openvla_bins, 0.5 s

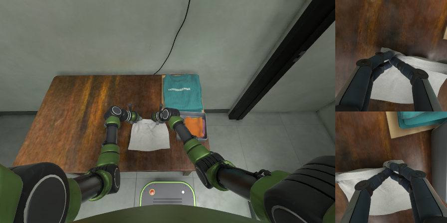R -56 59 1026, -1 22 97, 99 11 -1, 0, tips 0 -7 146, 12 6 147, -12 4 147. L -212 58 1026, 2 22 97, 100 -10 0, 0, tips 0 7 145, 12 -5 147, -12 -4 147. Base. Head 0 60. Camera 1005, 0 -50 -87

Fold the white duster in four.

128 104 144 142 128 128 0 128 128 128 128 128 128 128 128 128 128 104 145 142 128 128 0 128 128 128 128 128 128 128 128 128 128 128 128 128 128
